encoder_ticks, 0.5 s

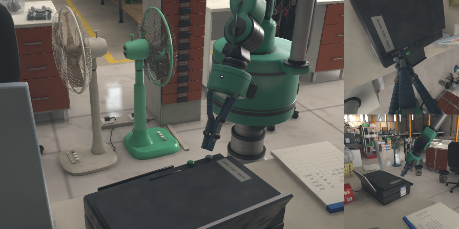R joints -57 -10 63 91 -66 11 -9, 451 540 158, 43 33 -84, 67 51 54, 2. Torso joints 145. Camera 856 1354 692, -32 -84 -44, -94 35 1
1405,1929,2770,3085,1302,2177,1948,2,145

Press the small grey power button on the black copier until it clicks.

1407,1922,2795,3070,1291,2176,1958,0,145
